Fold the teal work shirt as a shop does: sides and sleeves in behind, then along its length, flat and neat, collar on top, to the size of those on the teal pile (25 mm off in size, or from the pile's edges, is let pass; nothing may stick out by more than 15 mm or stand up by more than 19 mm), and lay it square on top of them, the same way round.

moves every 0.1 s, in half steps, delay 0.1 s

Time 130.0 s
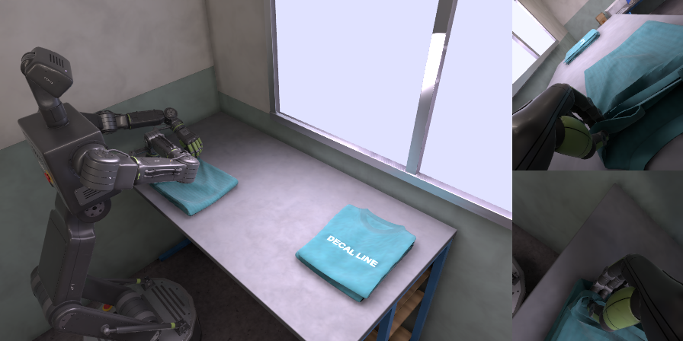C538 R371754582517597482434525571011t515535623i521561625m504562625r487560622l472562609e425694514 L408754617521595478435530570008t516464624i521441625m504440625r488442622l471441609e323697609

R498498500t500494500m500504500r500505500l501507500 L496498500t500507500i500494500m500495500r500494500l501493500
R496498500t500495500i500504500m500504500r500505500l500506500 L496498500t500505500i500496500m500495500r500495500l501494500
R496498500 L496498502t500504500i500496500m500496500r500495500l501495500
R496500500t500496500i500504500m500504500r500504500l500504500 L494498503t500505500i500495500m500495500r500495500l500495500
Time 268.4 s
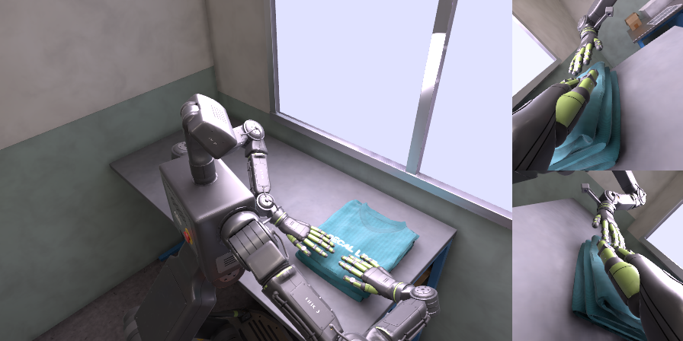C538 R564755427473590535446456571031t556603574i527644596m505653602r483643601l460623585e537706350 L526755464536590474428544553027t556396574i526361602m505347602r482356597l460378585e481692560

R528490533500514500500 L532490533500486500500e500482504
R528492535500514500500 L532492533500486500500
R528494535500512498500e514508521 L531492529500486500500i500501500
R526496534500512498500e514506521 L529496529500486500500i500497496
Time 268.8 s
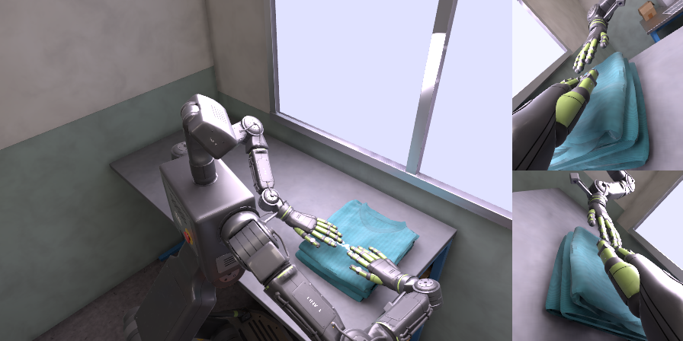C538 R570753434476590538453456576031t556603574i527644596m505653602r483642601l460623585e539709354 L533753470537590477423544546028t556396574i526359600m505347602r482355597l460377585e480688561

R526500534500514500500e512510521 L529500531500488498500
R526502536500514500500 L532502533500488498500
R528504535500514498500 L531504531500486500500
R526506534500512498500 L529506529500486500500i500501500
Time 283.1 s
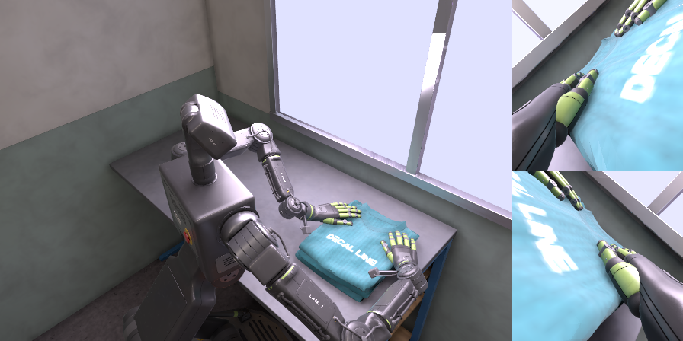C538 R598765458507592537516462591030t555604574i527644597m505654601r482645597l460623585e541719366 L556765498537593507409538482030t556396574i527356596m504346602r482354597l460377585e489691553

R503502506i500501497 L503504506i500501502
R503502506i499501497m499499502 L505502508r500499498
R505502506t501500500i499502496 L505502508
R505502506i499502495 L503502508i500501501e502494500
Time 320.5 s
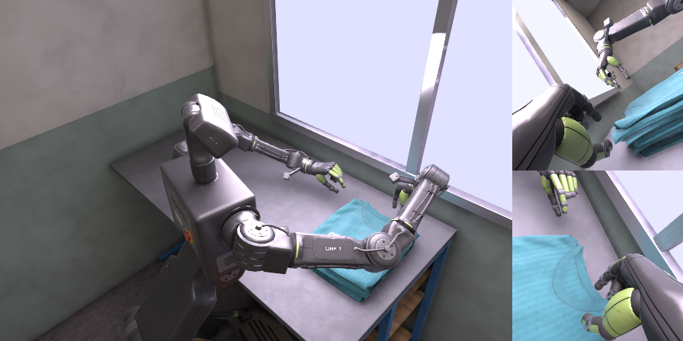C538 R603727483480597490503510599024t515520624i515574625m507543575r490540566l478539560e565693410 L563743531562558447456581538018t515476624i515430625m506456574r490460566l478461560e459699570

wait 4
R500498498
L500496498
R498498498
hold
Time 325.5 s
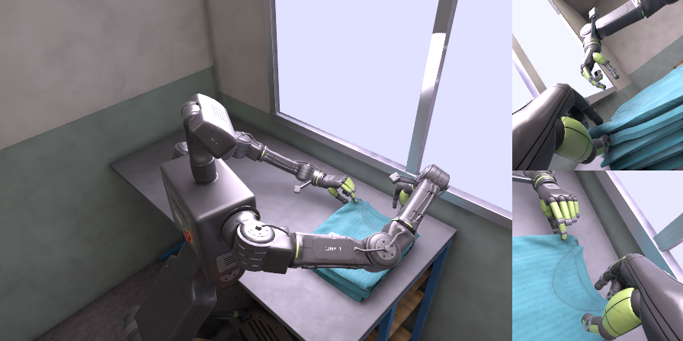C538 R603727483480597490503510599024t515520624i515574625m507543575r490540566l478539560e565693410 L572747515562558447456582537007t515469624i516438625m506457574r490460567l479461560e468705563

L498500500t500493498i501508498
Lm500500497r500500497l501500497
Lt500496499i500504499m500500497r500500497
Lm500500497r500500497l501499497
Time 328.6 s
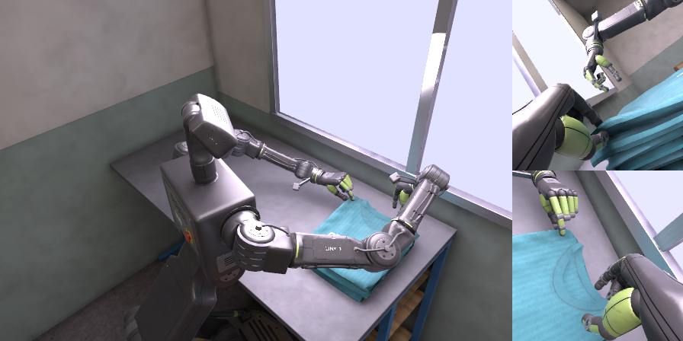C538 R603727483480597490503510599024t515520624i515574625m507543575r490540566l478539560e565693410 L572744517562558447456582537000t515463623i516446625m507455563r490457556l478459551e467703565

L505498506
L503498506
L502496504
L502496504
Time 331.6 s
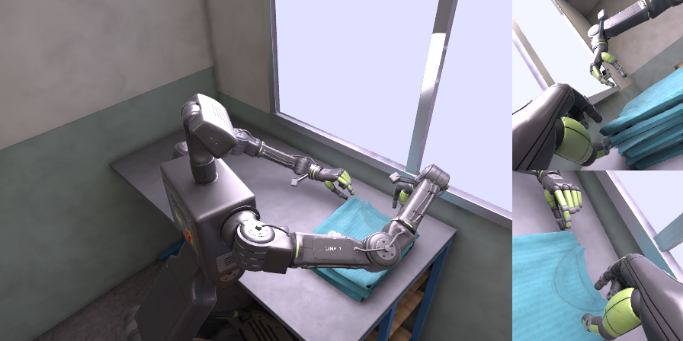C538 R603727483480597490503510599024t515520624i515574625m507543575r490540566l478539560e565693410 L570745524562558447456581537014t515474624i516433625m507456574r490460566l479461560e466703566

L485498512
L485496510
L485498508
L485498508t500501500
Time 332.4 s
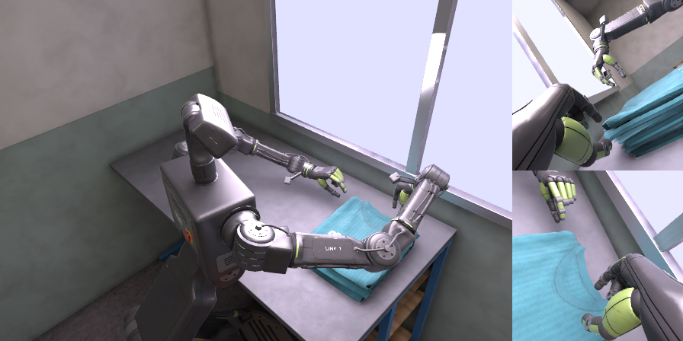C538 R603727483480597490503510599024t515520624i515574625m507543575r490540566l478539560e565693410 L564745528562558447456581538016t515475624i516432625m507456574r490460566l479461560e460702569

L482498502
L482498502
L480498500
L480500500t500501500
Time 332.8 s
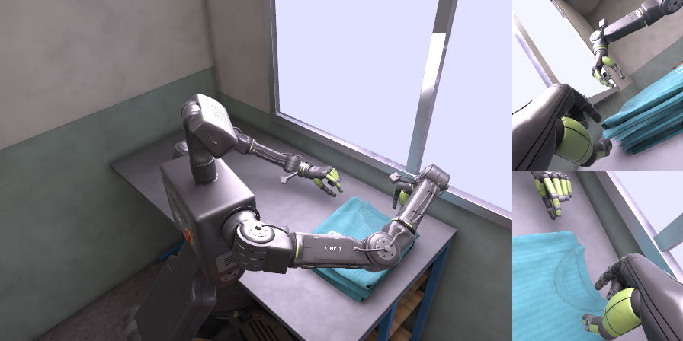C538 R603727483480597490503510599024t515520624i515574625m507543575r490540566l478539560e565693410 L561745529562558447456581537016t515475624i515431625m507456574r490460566l479461560e457701570

L482500500
L486498497
L490498497
L492498499
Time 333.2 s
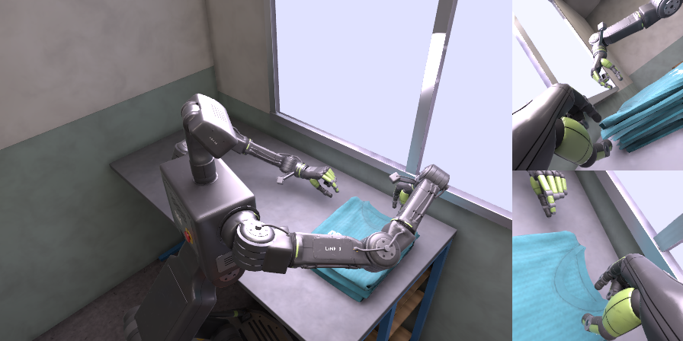C538 R603727483480597490503510599024t515520624i515574625m507543575r490540566l478539560e565693410 L557745529562558447456581538017t515476624i515431625m507456574r490460566l479461560e454701571

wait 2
L498498498
hold
Li500499500
Lt515495501i500489501m499501504r500500501
Lt540475492i501464497m498492530r500502514l500501504
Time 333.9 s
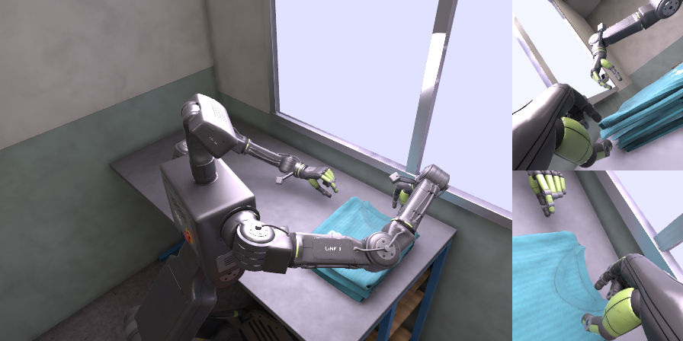C538 R603727483480597490503510599024t515520624i515574625m507543575r490540566l478539560e565693410 L556746529562558447456581538017t516476624i515430625m507456574r490460566l479461560e453701571

Lt550455477i505442484m496449551r497476546l497492529
Lt535442461i508448478m496404531r493425547l487458544
Lt501442456i509465477m500407499r493396511l478424523
Li507483486l482431498
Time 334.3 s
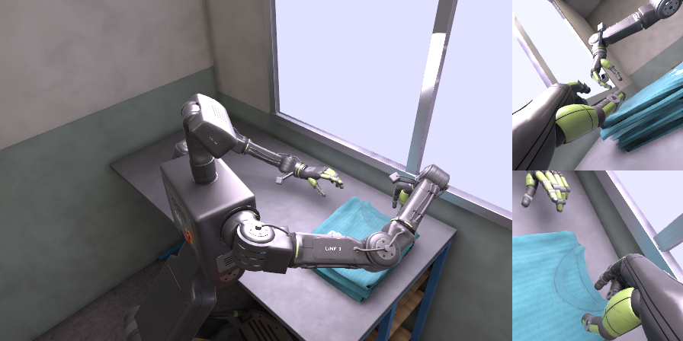C538 R603727483480597490503510599024t515520624i515574625m507543575r490540566l478539560e565693410 L556746529562558447456581538032t572424595i521370609m502384625r485413621l470438602e453701571

Lt488483486i504491492l495462485
Lt493495497i502496496m501492492r500491492l501487490
Lt497499501m500494494l502492493
L500498496502498502500l501495496
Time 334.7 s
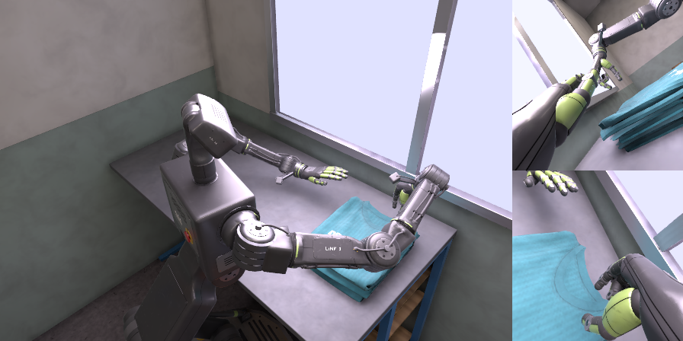C538 R603727483480597490503510599024t515520624i515574625m507543575r490540566l478539560e565693410 L556746529562558447456581538028t557396574i526357598m504350605r482355598l460381589e453701571

L499500494504498504500m500498498l500498497
L497502492507498507500m500499499
L497506490507496509500t501500500
L499508488509496511500l500501501
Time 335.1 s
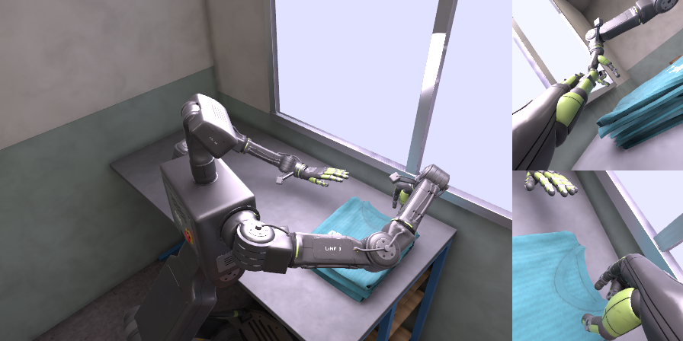C538 R603727483480597490503510599024t515520624i515574625m507543575r490540566l478539560e565693410 L556746528561561450453579539029t556396575i527357597m504347602r483355597l460379587e452700572

L499510488512496515500t499500500l500498497
L499510488512496515500t498499500
L497510488512496515500t499500500
L497510490512496515500
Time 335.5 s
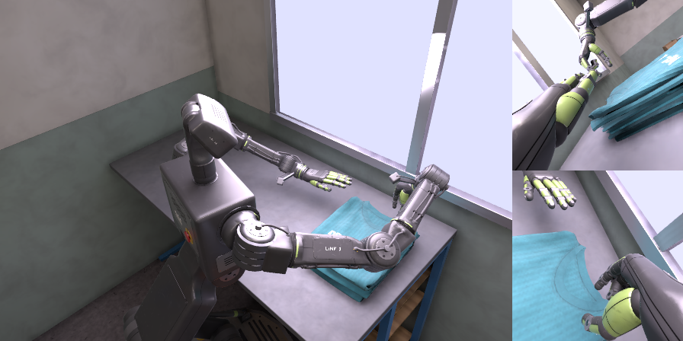C538 R603727483480597490503510599024t515520624i515574625m507543575r490540566l478539560e565693410 L556750526555572458443569544029t555396575i527357597m504347602r483355597l461380589e452697573

L499512494512496515500
L499512494512496515500
L500512496512496517500
L500512496512496519500
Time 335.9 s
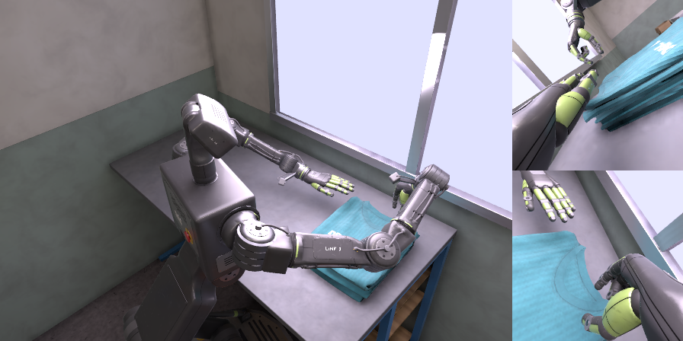C538 R603727483480597490503510599024t515520624i515574625m507543575r490540566l478539560e565693410 L555753525547582466434558548029t555396575i527357597m504347602r483355597l461379588e455692573

L498512498512498519500
L498514500509498513500
L498516500507498507500
L496520500
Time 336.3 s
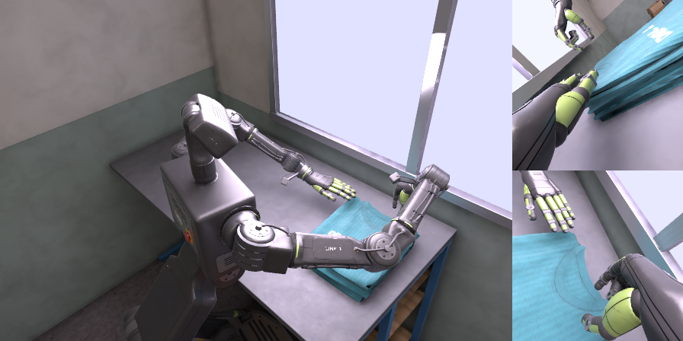C538 R603727483480597490503510599024t515520624i515574625m507543575r490540566l478539560e565693410 L555757525538589474427546551029t555396575i527357597m504347602r483355597l461379588e460685573

L498522500
L498524498
L498524498
L498522498
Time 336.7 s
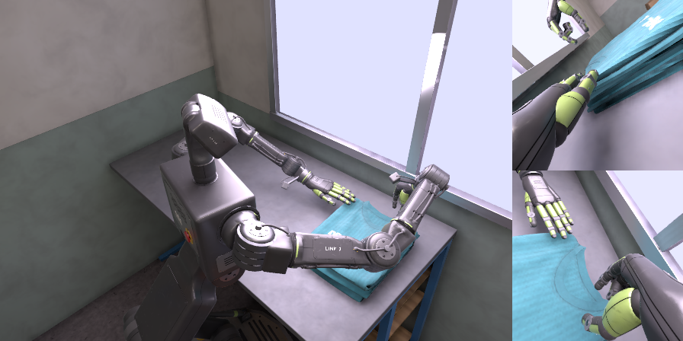C538 R603727483480597490503510599024t515520624i515574625m507543575r490540566l478539560e565693410 L555762525537589474426545551029t555396575i527357597m504347602r483355597l461379588e461688572

L500520498
L500514498
L498510500
hold
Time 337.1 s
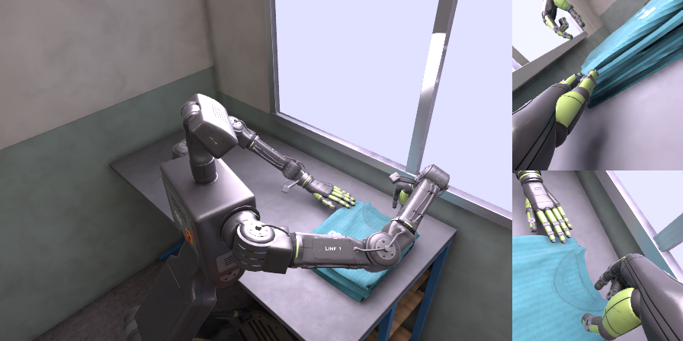C538 R603727483480597490503510599024t515520624i515574625m507543575r490540566l478539560e565693410 L555766525537589474427545551030t555396575i527356596m504347602r483355597l461379588e461692571

L498502500500500502500
hold
Lm500501502r500501500
Lr500501499l500501501
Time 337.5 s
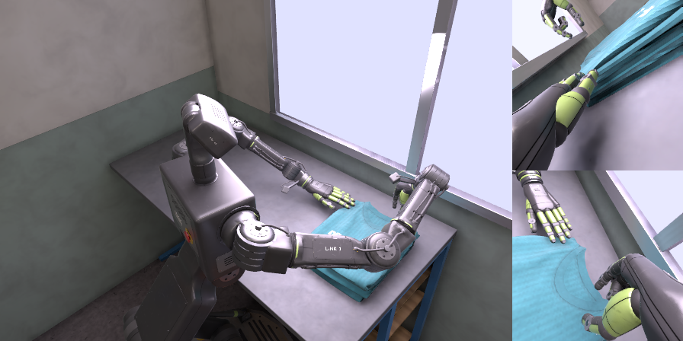C538 R603727483480597490503510599024t515520624i515574625m507543575r490540566l478539560e565693410 L555767525537589474427545551031t555396575i527356596m505346601r483354597l461379588e461693571

Li500502502r500500499l499498497
Lm500502502
Lr500500501
Lm499502502
hold
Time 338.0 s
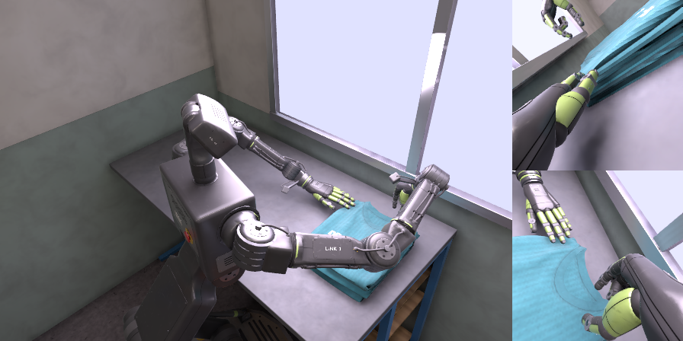C538 R603727483480597490503510599024t515520624i515574625m507543575r490540566l478539560e565693410 L555767525537589474427545551030t555396575i527356596m505346601r482354596l460379588e461693571

Li499502502
L500502498
L500504498m499502503
L500504498i500502503
Lm499503503
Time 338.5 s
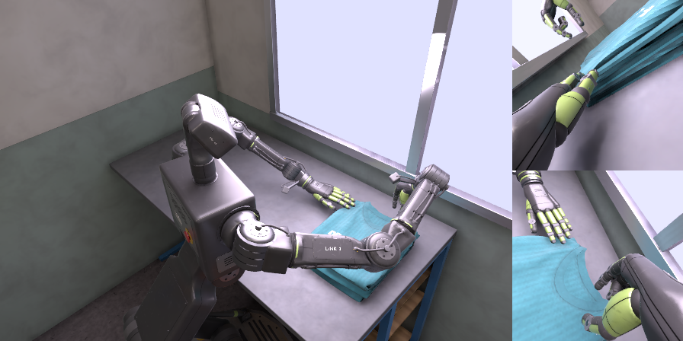C538 R603727483480597490503510599024t515520624i515574625m507543575r490540566l478539560e565693410 L555767525537589474427545551030t555396575i527356596m504346601r482355597l460379588e461693571

Lm499502501
L498504498m499502502r500501501
Lm500503503
hold
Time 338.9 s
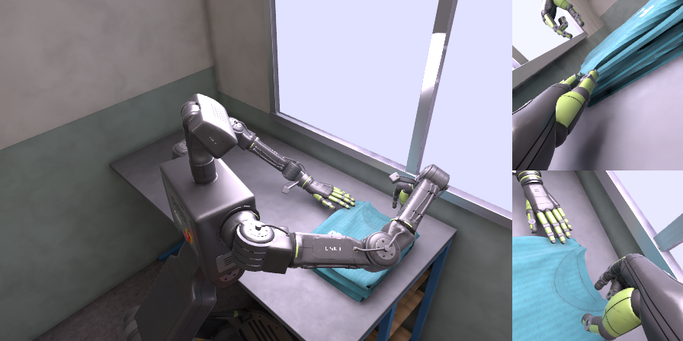C538 R603727483480597490503510599024t515520624i515574625m507543575r490540566l478539560e565693410 L555767525537589474427546551030t555396575i527356597m504346601r482355597l460379588e461693571

Ll500501501
Ll500498497
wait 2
L498496498i500503503m500503504
L498488498
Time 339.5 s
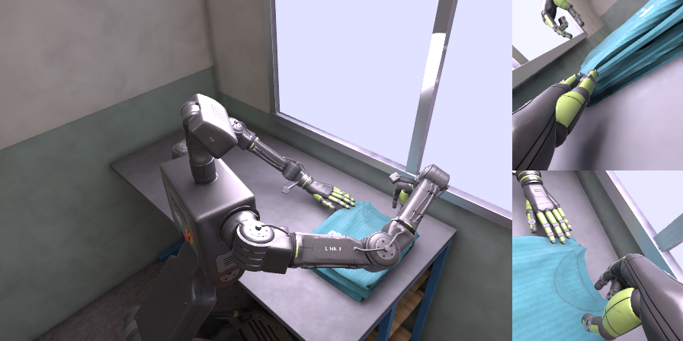C538 R603727483480597490503510599024t515520624i515574625m507543575r490540566l478539560e565693410 L555767525537589474427546550030t555396575i527356597m504346601r482355597l461380588e461694571

L498478500
L498470500
L498464500i499500500m500500499
L498462498i500498498m500498498
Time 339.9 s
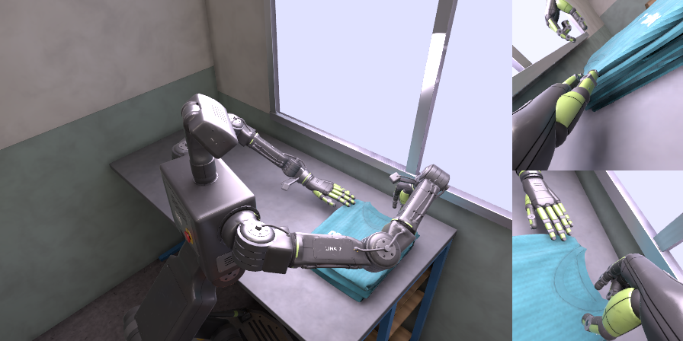C538 R603727483480597490503510599024t515520624i515574625m507543575r490540566l478539560e565693410 L555762525537589474426545551027t555396575i527359599m504349605r482356598l461379588e461690572

L498466498m500498497
L494474499
L486480499498502496500m500499499
L476486496495504492500
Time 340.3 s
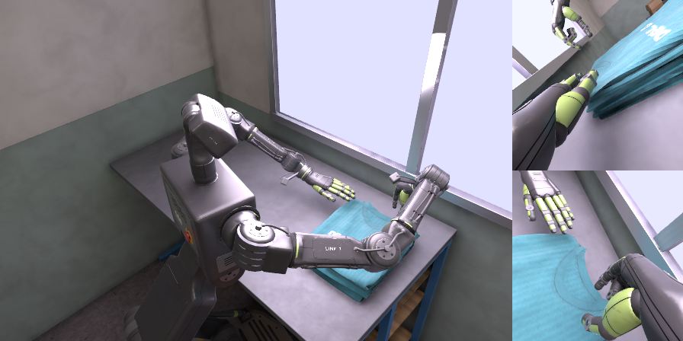C538 R603727483480597490503510599024t515520624i515574625m507543575r490540566l478539560e565693410 L554756525537589474427545551029t555396575i527357597m504347602r482356598l461379588e460684573

L465490494493506491500
L457492492493508489500
L453494491491510487500
L455494489489508487500e460522504
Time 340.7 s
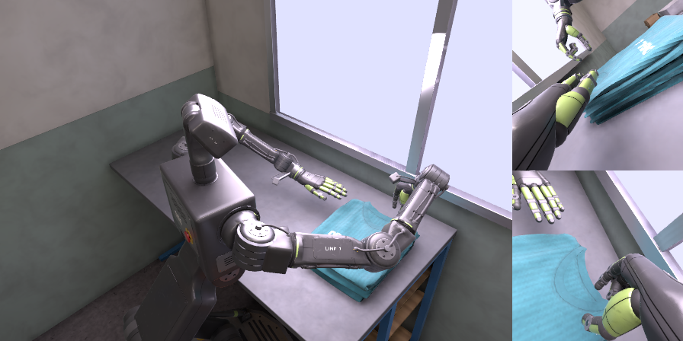C538 R603727483480597490503510599024t515520624i515574625m507543575r490540566l478539560e565693410 L547754524542585468433553552030t555396575i527357597m504346602r482356598l461379588e452687575

L458492486489508487500
L463490488491508487500
L462490486491508489500
L464488486489508489500r500499500l500501501
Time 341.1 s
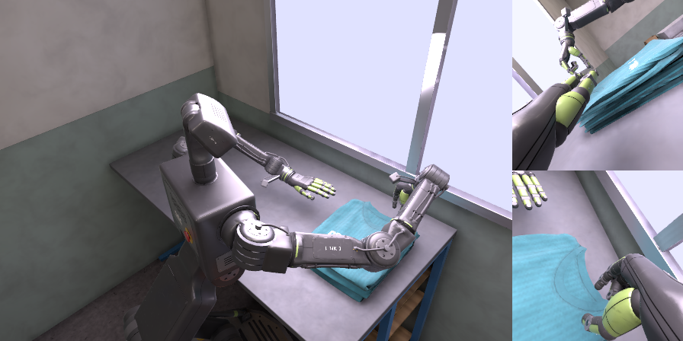C538 R603727483480597490503510599024t515520624i515574625m507543575r490540566l478539560e565693410 L538752521548577458442563551030t555396575i527357597m504346602r482356598l461379588e443691576

L466488485489508489500l499498497
L468488485489506489500
L468488485489506489500
L468486485489508487500r500499499
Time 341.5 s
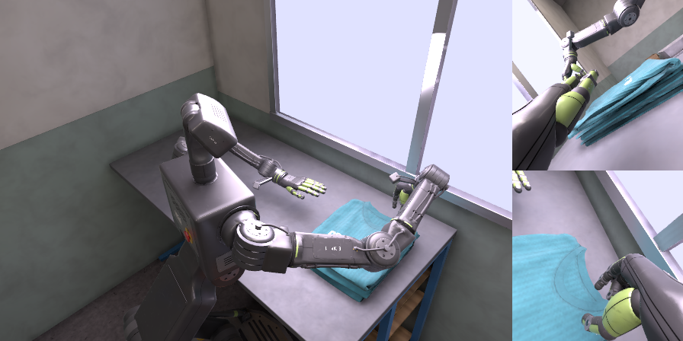C538 R603727483480597490503510599024t515520624i515574625m507543575r490540566l478539560e565693410 L531749518552569450450572548030t555396575i527357597m504346602r482355598l460380588e436694576

L473486487491506489500
L479488488491504491500r500499499
L483492490493504495500r500499499
L487494491496504496500
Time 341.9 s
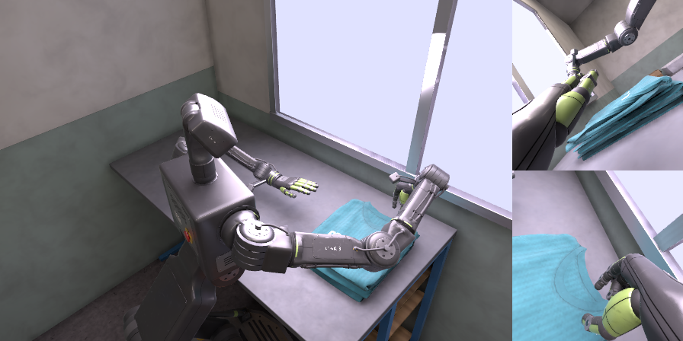C538 R603727483480597490503510599024t515520624i515574625m507543575r490540566l478539560e565693410 L525747515554561443458579544030t555396575i527357597m504346602r482354596l460379588e432696576

L493496495
hold
hold
Rt505502500i500504500m500500501
Rt529516498i501523499m499499515r500499507l500500501
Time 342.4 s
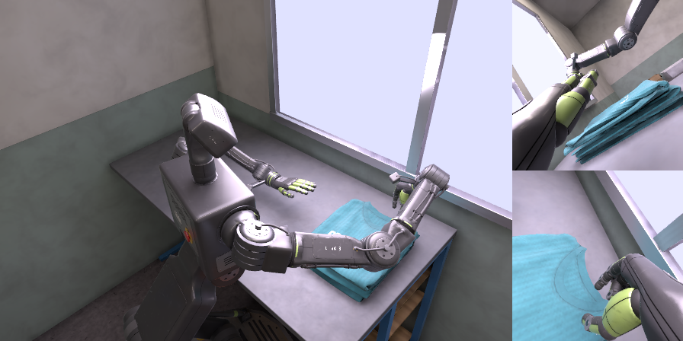C538 R603727483480597490503510599025t515520624i515574625m507543575r490540566l478539560e565693410 L524746514554560441459580544030t555396575i527357597m504346602r482353596l460379588e431696575

Rt549537485i504546490m497529545r499507532l500500516
Rt546556468i508555478m497582543r494547553l493522540
Rt519563457i509541476m499601512r494592532l481565535
Rt491551462i508522482m501574485r494590500l482576510 Ll500501501
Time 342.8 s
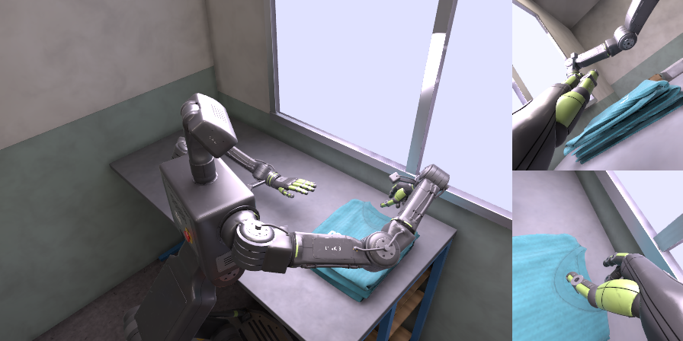C538 R603727483480597490503511599033t570564603i521628611m503597627r488565615l476549592e565693410 L524746514554560441459580544030t555396575i527357597m504346602r482353596l460379588e431696575

Rt483528480i504510490m501531482l488558485 Ll500498497
Rt492508495m500510491l497522487
Rt495502500m500506494r499508493l500507494
R497498494502500500500m500505495r500506495l500504496 L500498498
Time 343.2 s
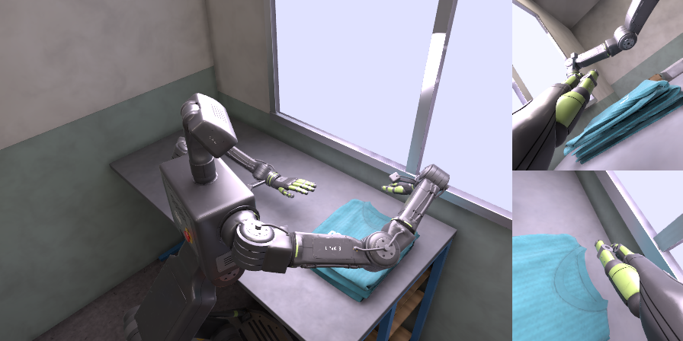C538 R603727483480597490503510599029t559602575i526643597m504649606r483639603l460619589e565693410 L524746514554560441459580544030t555396575i527357597m504346602r482353596l461380589e431696575

R497500488504498498500r500504496 L502500496
R494502481504496496500t499501499l500502498 L503502492502498502500
R493504475506496495500t500501499 L505502489504498504500
R493506467509494493500 L507502487504498504500
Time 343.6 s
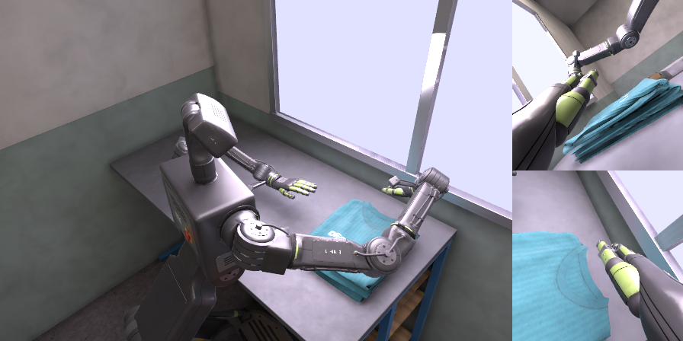C538 R602728481482598492501508600030t555604575i526643597m504653602r483644598l460623585e564695407 L525747514554561442458579544030t555396575i527357597m504346602r482353596l461379588e432697575

R490508461509492491500 L507504487504498504500
R488508457511492491500 L509506485504498504500
R488510457511492491500 L509506485505498506500
R488510457511492493500 L507506485505498506500
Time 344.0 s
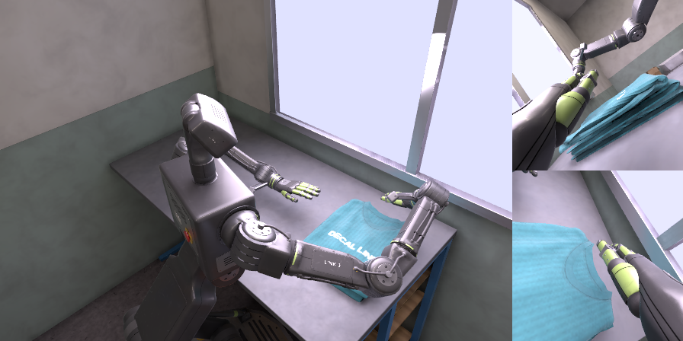C538 R600730472489599499496500600029t556604574i526643597m504653602r483645598l460623585e563699396 L527749511553564445455576546030t555396575i527357597m504346602r482353596l461379588e433697575

R488510457511492493500 L507504487505498506500
R488510457509492493500 L505504487505498506500
R486512457510492495500 L505504485506496503500
R486512459512492497500 L505504485506496503500
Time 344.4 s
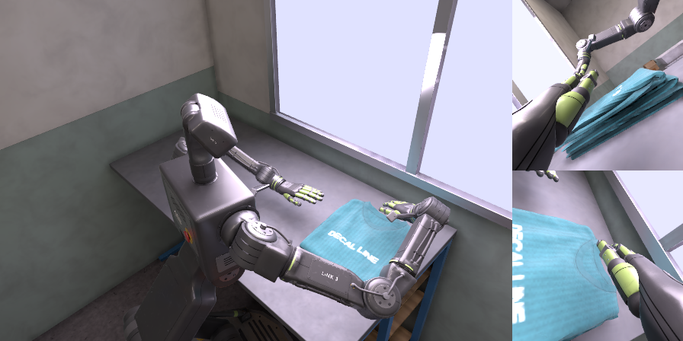C538 R598733463495600507489493599029t555604574i526643597m504653602r483645598l460623585e559703384 L529750508551569448451573548030t555396575i527357597m504346602r482353596l461379588e435698575

R486512459510492497500 L503502488505498506500
R486512459510492497500e481502456 L501502490505498506500
R484512459510492497500 L501502490505498506500
R484512459508492499500 L501502488505498506500l500501501
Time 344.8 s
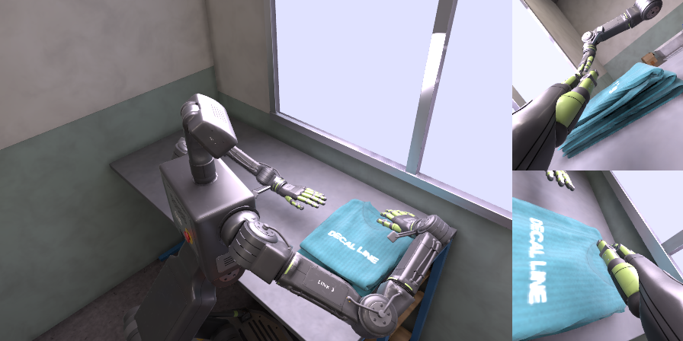C538 R595736455497599515483485597029t555604574i526643597m504653602r483645598l460623585e554705373 L529751506549573452447569550030t555396575i527357597m504346602r482353596l461379588e436698575

R484510461508490501500 L499500490504498504500l499498497
R482512462508490503500 L499500492504498504500
R482512462508490503500 L497500490505498506500
R482512462508490503500 L495500488505500506500
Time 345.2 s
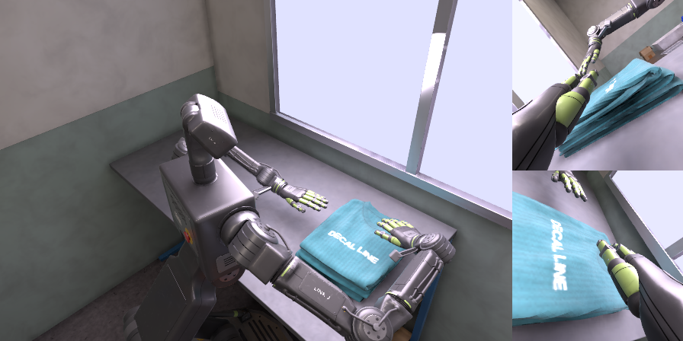C538 R592739446495598521476478595029t555604574i526643597m504653602r483645598l460623585e550706365 L530752504548576456444565552030t555396575i527357597m504346602r482353596l460380588e437698575

R480512462508490503500 L493500487507500505500
R480512460508490501500 L491498487507498505500
R478512462508490501500 L491498487505498506500
R478512462506490503500 L488498485505498506500
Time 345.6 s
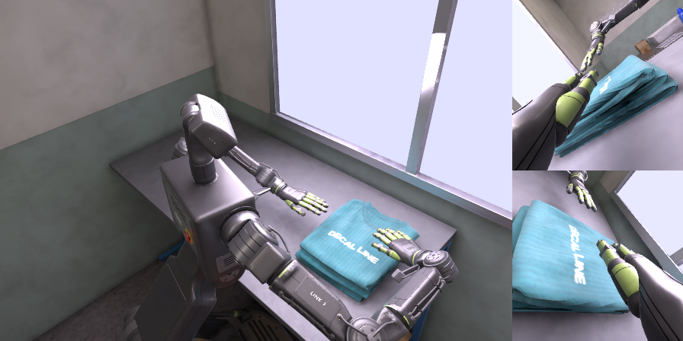C538 R588741439492596527470472591029t555604574i526643597m504653602r483645598l460623585e545706359 L529752502545580459441561554030t555396575i527357597m504346602r482353596l460379588e438698575

R478512462506488503500 L488498485504500504500
R480512464506488503500 L488500485504500504500
R478514466506488503500 L488500485505498506500
R478514466506490503500 L488500485505498506500
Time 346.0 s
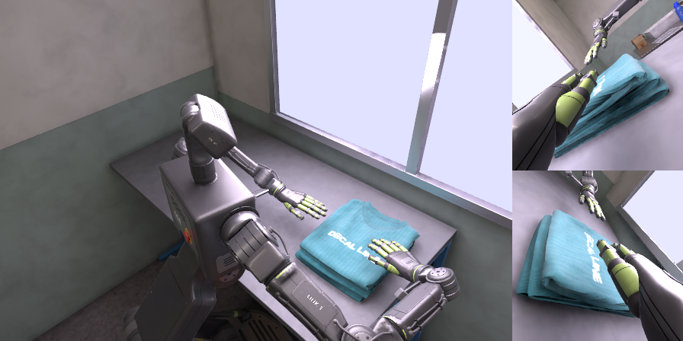C538 R583745430486594532462466586029t555604574i526643597m504653602r483645598l460623585e541706354 L526752498542583463438556555030t555396575i527357597m504346602r482353596l460379588e438698575

R480516464506490503500 L486500485505498506500l500498497
R482518466506488503500 L486500483505498506500
R483518470504486504500 L488500483505498506500
R481522472504486504500e500502500 L488506483505496508500
